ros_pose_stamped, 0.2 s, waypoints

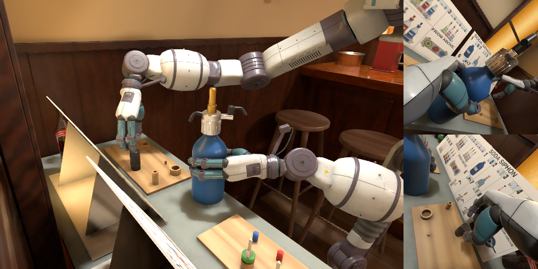R 753 -447 116, -1 0 -100, 49 87 0, 47, tips 21 24 153, 34 91 154, 9 92 154. L 572 -254 126, 47 -87 -17, -88 -47 -1, 84, tips 22 -7 153, 30 -111 155, 7 -112 154. Base. Camera 845 367 498, -35 -85 -40, -93 36 3
right_pose: {position: {x: 0.7526, y: -0.4467, z: 0.1157}, orientation: {x: -0.255, y: -0.967, z: -0.001, w: 0.005}}
right_gripper: {position: 0.0469}
right_thumb: {thumb_x: 0.0215, thumb_y: 0.0243, thumb_z: 0.1533}
right_index: {index_x: 0.0338, index_y: 0.0912, index_z: 0.1542}
right_middle: {middle_x: 0.0092, middle_y: 0.0920, middle_z: 0.1542}
left_pose: {position: {x: 0.5722, y: -0.2539, z: 0.1257}, orientation: {x: 0.656, y: -0.395, z: 0.553, w: 0.327}}
left_gripper: {position: 0.0837}
left_thumb: {thumb_x: 0.0220, thumb_y: -0.0074, thumb_z: 0.1533}
left_index: {index_x: 0.0302, index_y: -0.1111, index_z: 0.1547}
left_middle: {middle_x: 0.0067, middle_y: -0.1120, middle_z: 0.1544}
base: {forward: 0.0000, left: 0.0000, turn_left: 0.000}

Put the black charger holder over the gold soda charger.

right_pose: {position: {x: 0.7518, y: -0.4473, z: 0.1097}, orientation: {x: -0.255, y: -0.967, z: -0.001, w: 0.005}}
right_gripper: {position: 0.0473}
right_thumb: {thumb_x: 0.0216, thumb_y: 0.0244, thumb_z: 0.1533}
right_index: {index_x: 0.0338, index_y: 0.0917, index_z: 0.1539}
right_middle: {middle_x: 0.0092, middle_y: 0.0921, middle_z: 0.1541}
left_pose: {position: {x: 0.5726, y: -0.2541, z: 0.1240}, orientation: {x: 0.658, y: -0.396, z: 0.552, w: 0.326}}
left_gripper: {position: 0.0694}
left_thumb: {thumb_x: 0.0239, thumb_y: -0.0435, thumb_z: 0.1493}
left_index: {index_x: 0.0289, index_y: -0.0885, index_z: 0.1547}
left_middle: {middle_x: 0.0052, middle_y: -0.1005, middle_z: 0.1531}
base: {forward: -0.0003, left: 0.0005, turn_left: 0.000}
